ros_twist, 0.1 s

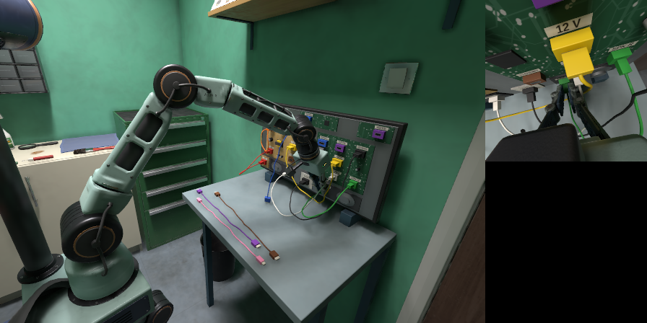R 690 -205 108, 54 -6 -84, -13 -99 -1, 12. Base. Camera -13 -516 488, 65 67 -37, 72 -69 2

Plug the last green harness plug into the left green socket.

twist: {linear: {x: -0.034, y: 0.005, z: 0.000}, angular: {x: 0.02, y: -0.03, z: 0.00}}
gripper: {position: 0.000}
cmd_vel: {linear: {x: 0.000, y: 0.000}, angular: {z: 0.00}}
